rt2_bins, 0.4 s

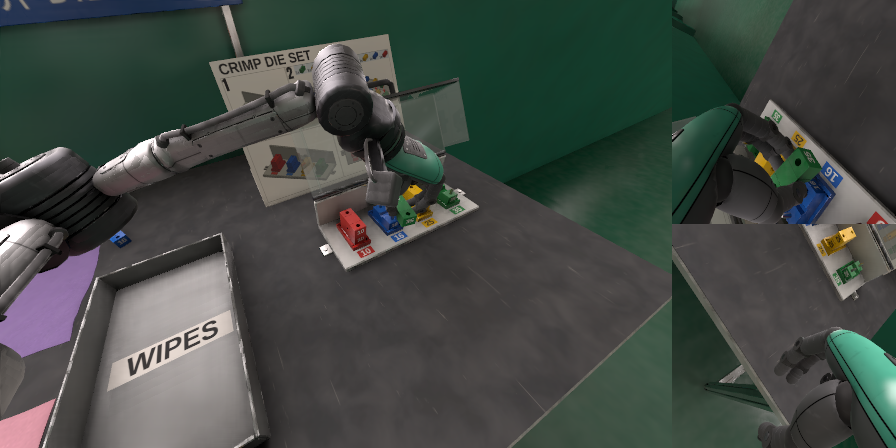R 400 -382 114, -5 -27 -96, 50 83 -25, 47, tips 15 16 124, 24 78 126, 6 78 125, -10 40 66, -22 39 59. L 522 -19 85, 23 9 -97, -34 94 1, 17, tips 19 -30 124, 24 -64 126, 7 -62 125, -10 -43 56, -22 -41 51. Base. Head 12 28. Camera 224 19 341, 68 18 -71, 20 -98 -6

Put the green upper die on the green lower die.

0 128 128 128 128 128 128 130 128 128 128 128 128 128 128 128 128 128 128 128 128 128 128 168 76 128 128 129 170 248 128 128 128 128 128 128 128 128 128 128 128 128 128 128 128 128 128 128 128 128
